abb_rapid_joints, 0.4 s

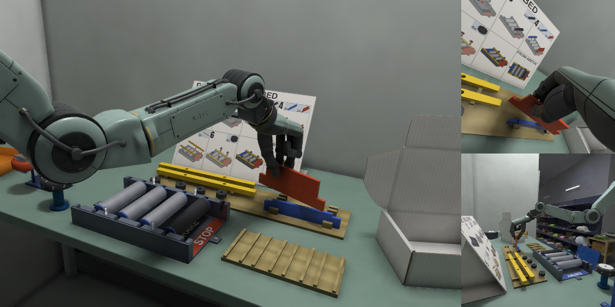R joints 19 34 71 0 -59 -9, 795 -228 938, 12 -13 -98, 97 -20 15, 2, tips 20 44 148, 31 65 150, 8 65 150, -13 50 69. Torso joints 703. Camera 15 -529 1283, 81 46 -35, 51 -86 6
MoveAbsJ [18.8,33.6,70.8,0.5,-58.7,-9.0], vmax, fine, tool0;
g_MoveTo 1.6;
Set_thumb [19.8,44.2,148.1];
Set_index [30.8,64.8,149.7];
Set_middle [7.8,65.0,149.6];
Set_ring [-13.3,49.7,68.7];
Set_torso [702.8];

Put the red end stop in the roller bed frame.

MoveAbsJ [13.5,28.6,80.1,-16.6,-66.4,14.1], vmax, fine, tool0;
g_MoveTo 0.0;
Set_thumb [22.5,68.1,138.8];
Set_index [28.6,54.8,145.3];
Set_middle [7.1,53.7,144.1];
Set_ring [-13.3,51.9,67.2];
